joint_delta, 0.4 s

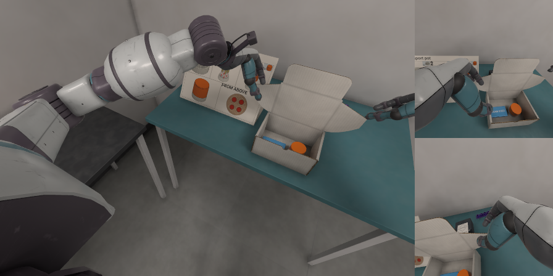R joints 52 52 -37 109 49 -55 78, 757 -203 266, 23 66 -72, 94 -34 -1, 19, tips 22 31 153, 23 85 154, 9 54 92. L joints 58 53 -43 121 51 -67 76, 669 146 290, 10 -54 -83, -99 -17 0, 41, tips 21 -16 153, 21 -100 155, 9 -54 93. Torso joints 549. Base. Head 29 50. Camera 119 38 674, 56 31 -77, 48 -88 0

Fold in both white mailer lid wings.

R503501501502500498501501t500500500i500501500m500500500 L480489526363559636441499t500500500i500500500m500500500 T499 B500500500
